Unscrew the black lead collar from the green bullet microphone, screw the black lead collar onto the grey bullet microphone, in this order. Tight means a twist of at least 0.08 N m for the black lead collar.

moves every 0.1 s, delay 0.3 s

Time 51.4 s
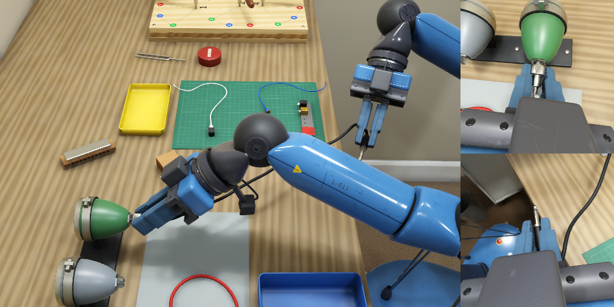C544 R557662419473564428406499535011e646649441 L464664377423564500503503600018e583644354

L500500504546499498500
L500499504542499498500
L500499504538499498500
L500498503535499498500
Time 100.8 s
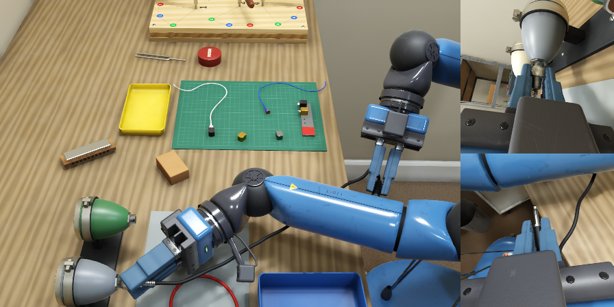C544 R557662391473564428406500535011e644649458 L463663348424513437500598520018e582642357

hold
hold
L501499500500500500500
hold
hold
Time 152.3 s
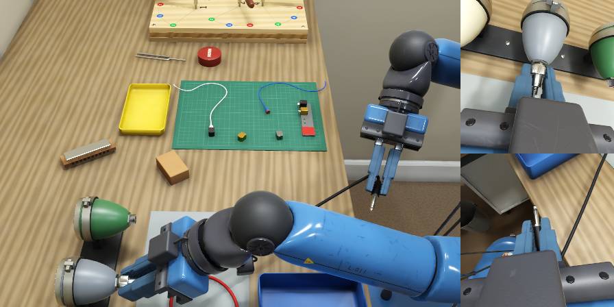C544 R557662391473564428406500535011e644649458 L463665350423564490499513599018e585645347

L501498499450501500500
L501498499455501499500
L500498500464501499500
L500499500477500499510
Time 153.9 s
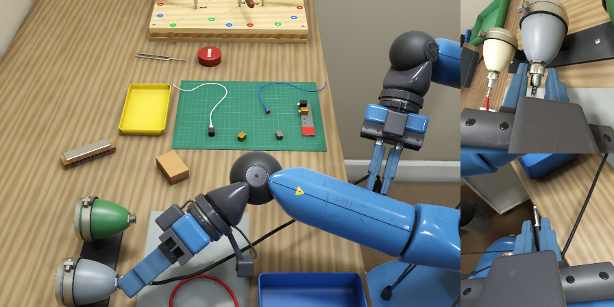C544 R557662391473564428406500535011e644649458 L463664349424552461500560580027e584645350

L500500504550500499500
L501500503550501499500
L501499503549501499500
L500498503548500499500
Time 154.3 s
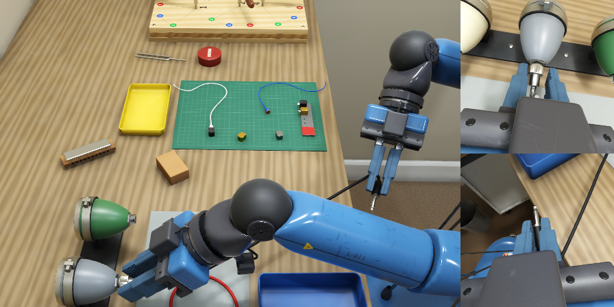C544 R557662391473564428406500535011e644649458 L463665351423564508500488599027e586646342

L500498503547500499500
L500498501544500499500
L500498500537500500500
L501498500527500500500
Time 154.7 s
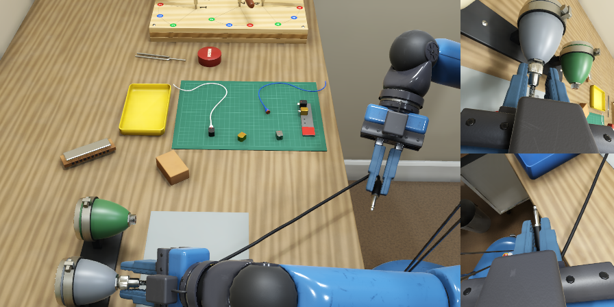C544 R557662391473564428406500535011e644649458 L463664352424542549500424565027e586646335

L501498500514500500500
hold
hold
L500500500500500500493
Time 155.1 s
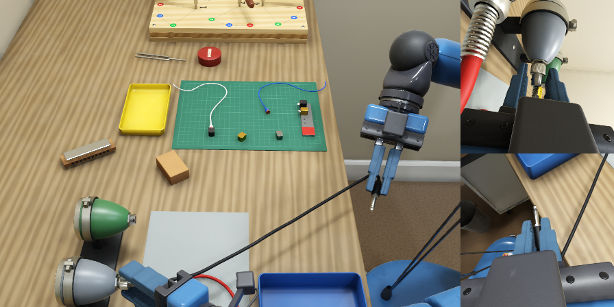C544 R557662391473564428406500535011e644649458 L463663352424514563500402521027e585645333

hold
hold
hold
L500499501500500500493
hold
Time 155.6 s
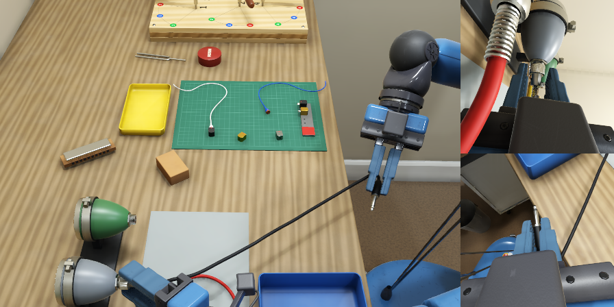C544 R557662391473564428406500535011e644649458 L463663352424513563500402520021e585645333

hold
L500499501492500500500
L500500501480500501493
L500501501468501501504
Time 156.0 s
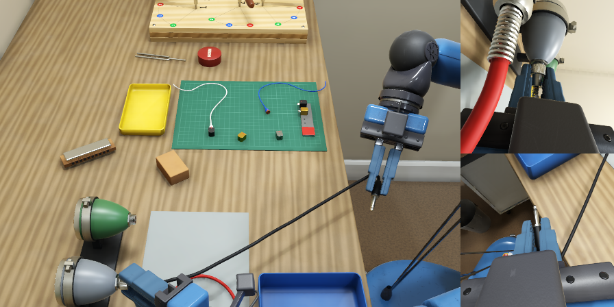C544 R557662391473564428406500535011e644649458 L463663352424513563500402520018e585645333

L500501500460501501500
L500501498455500502500
L500499497453500502500
L500498497453501502500
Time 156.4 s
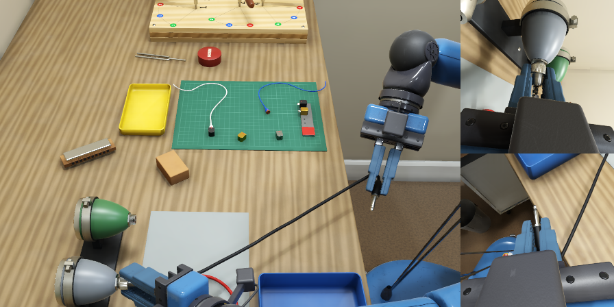C544 R557662391473564428406500535011e644649458 L463664352424536554499416554019e586646335

L500498498451501502500
L501499498451501502500
L501500499453502501500
L501500499457501500500
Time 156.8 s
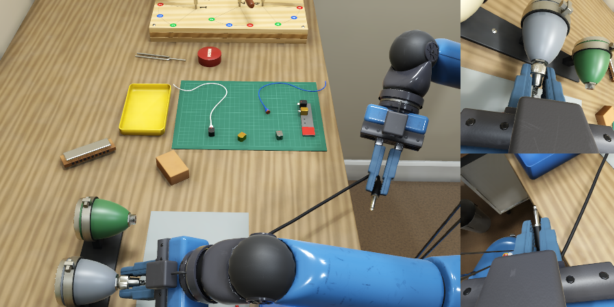C544 R557662391473564428406500535011e644649458 L463665350424563517499473596019e585646342

L501499499461501500500
L500499499465501500500
L500500499468501499500
L501500499470501499500
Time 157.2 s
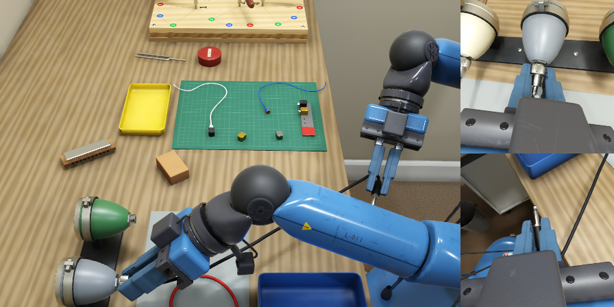C544 R557662391473564428406500535011e644649458 L463664349423558473499541591018e585645350

L501500499471501500500
L501499499473500500500
L500500499474500499500
L500500498477500499500
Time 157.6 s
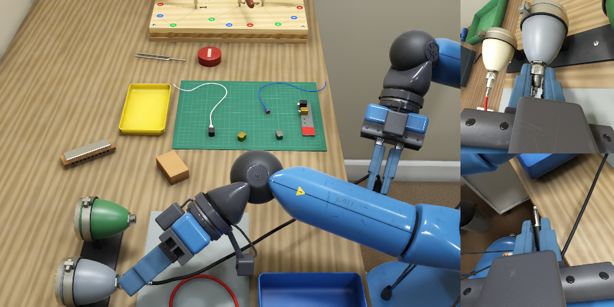C544 R557662391473564428406500535011e644649458 L463663349423539449500579562019e584644354

L500500498481500500500
L500500497487500500512
L500500497494500499500
hold
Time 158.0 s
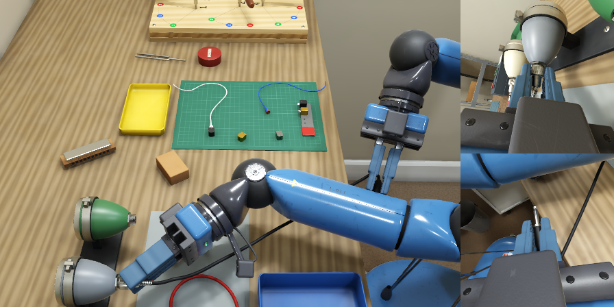C544 R557662391473564428406500535011e644649458 L463663349423518439500596528018e582642357

hold
hold
hold
hold
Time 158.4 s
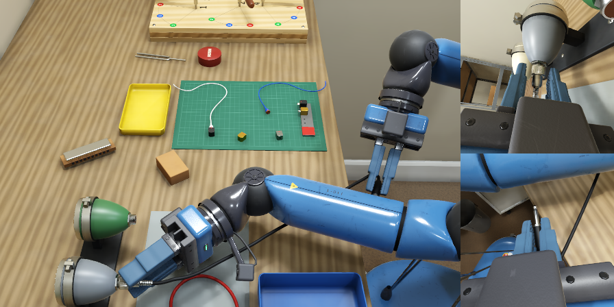C544 R557662391473564428406500535011e644649458 L463663348423513438500598520030e582642357

R496495501500506500500 L502497505505500500506
R491490502500513499500 L504493509512500500500
R486485504501520499500 L507485510520499500500
R480481506501526500500 L510478509526499500500
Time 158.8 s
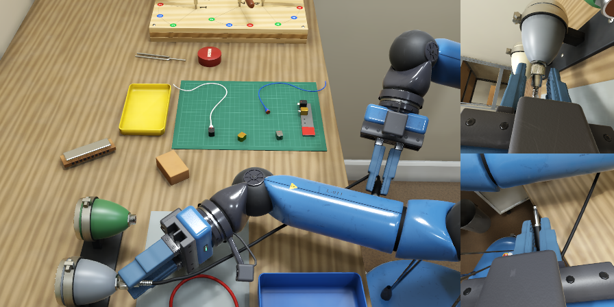C544 R556661391470564429408500539011e644649459 L463663349423515438500597523030e582642357

R477481509500528500500 L511475505528500500500
R476484513500529500500 L512476500528501499500
R475490515501530499500 L512477495529500499500
R475497517501530499500 L513477491529500499500
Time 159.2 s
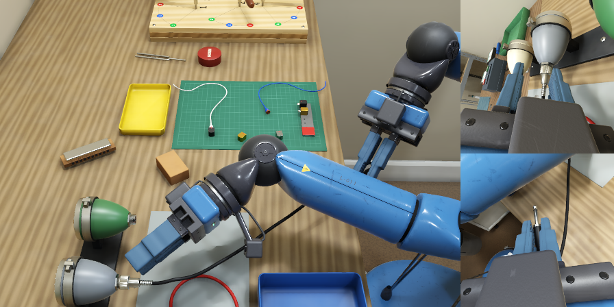C544 R548654394448565445427501569011e641650462 L467654353423536447500583556036e586645356

R476504518501529499500 L513479486528500500500
R479511519501528499500 L513483484528500500500
R483519516501524500500 L512487484525500499500
R487524513501518500500 L509491486519500499500
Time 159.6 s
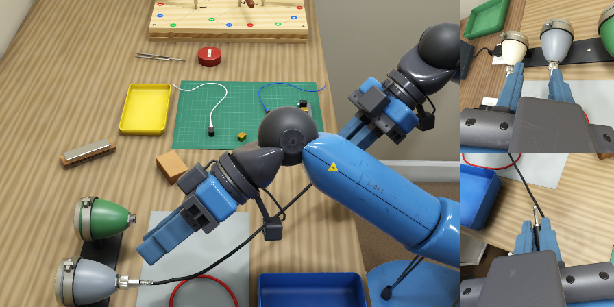C544 R536652401430566473465501594011e632652460 L473644350423555468500551586036e588646350

R491527510501510500500 L507495489514499500500
R494528507 L505497493510499500500
R497527505
R498525504 L500500499
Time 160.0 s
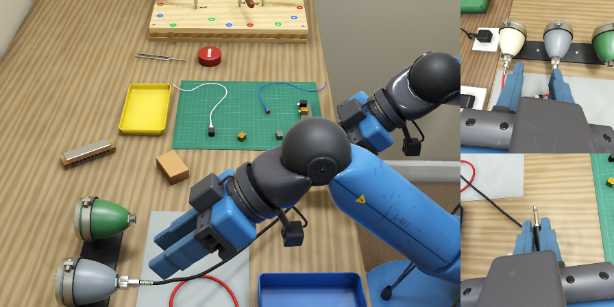C544 R530662407426567494492500600011e630652459 L477640343423563486500521598036e589647345

R499521502
R500517501
R500513500
R500508500
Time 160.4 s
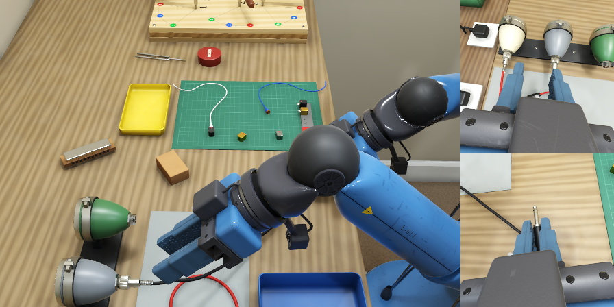C544 R529673408426567494492500600011e633652461 L478640343423563489500518598036e589647344

R500504501
hold
hold
R500501500500500499519
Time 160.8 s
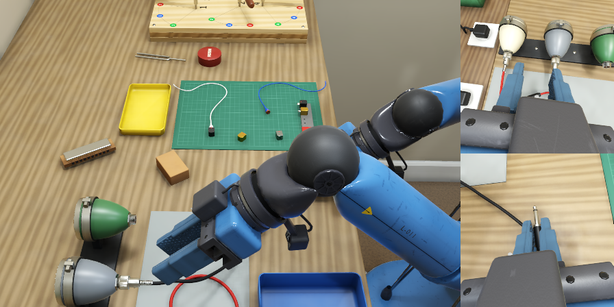C544 R529677408426567494492500600011e633651461 L478640343423563489500518598036e589647344

hold
R500501500500500500500
hold
hold
hold
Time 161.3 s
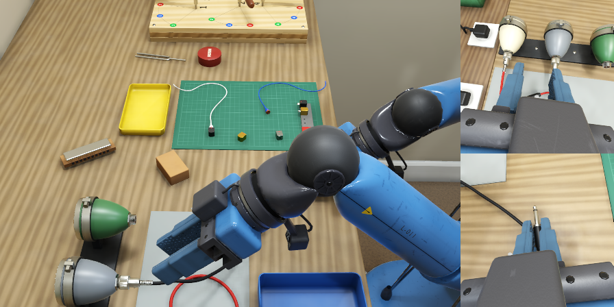C544 R529677408426567494492500600024e633651461 L478640343423563489500518598036e589647344

R500499500
R500493500
R500485500
R502474502
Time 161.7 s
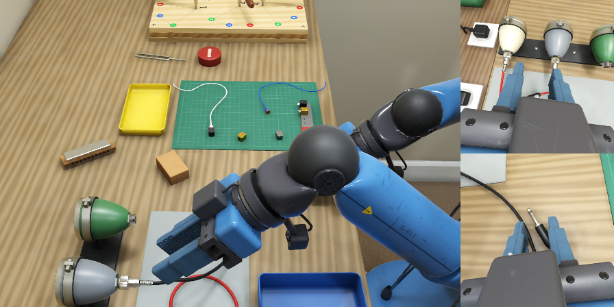C544 R529677408426567494492500600030e633651461 L478640343423563489500518598036e589647344

R503466505
R504463507
R505464509
R504473509
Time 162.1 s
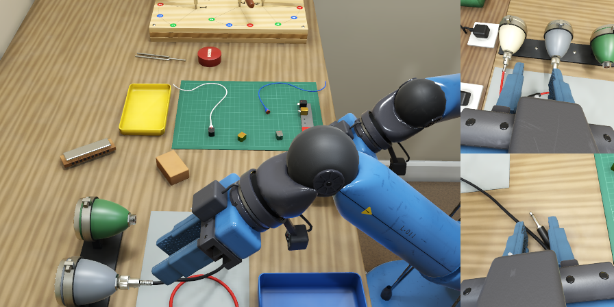C544 R529668409426567494492500600030e632652460 L478640343423563489500518598036e589647344

R503482508
R502491504
hold
hold
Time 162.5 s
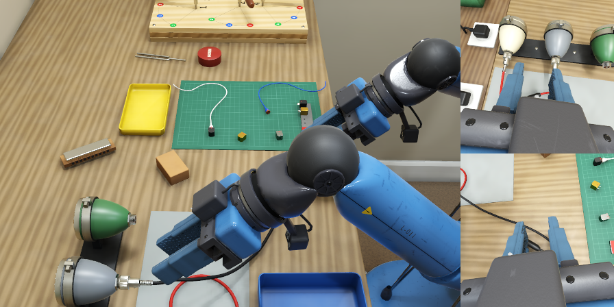C544 R531655413426567494491500600030e632652459 L478640343423563489500518598036e589647344

hold
hold
hold
hold
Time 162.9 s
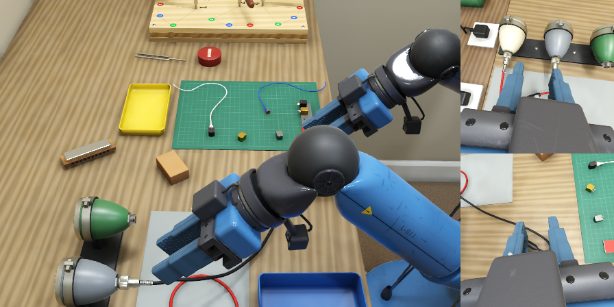C544 R531654414426567494492500600030e631652459 L478640343423563489500518598036e589647344

hold
hold
hold
hold
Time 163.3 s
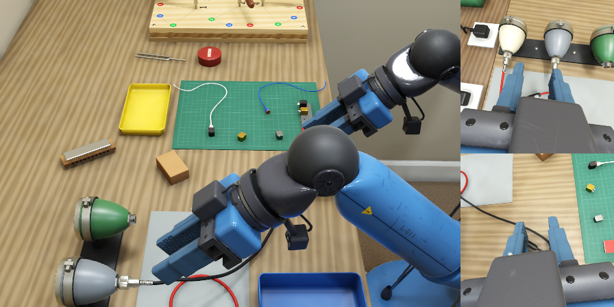C544 R531654414426567494492500600030e631652459 L478640343423563489500518598036e589647344

hold
hold
hold
hold
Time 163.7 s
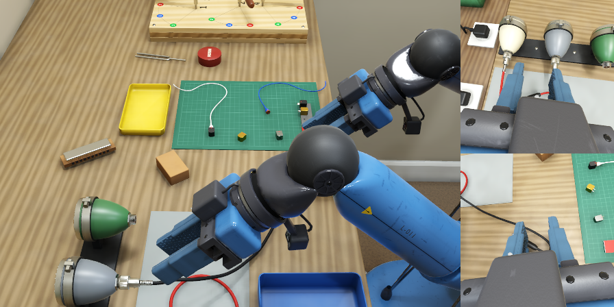C544 R531654414426567494492500600030e631652459 L478640343423563489500518598036e589647344

done
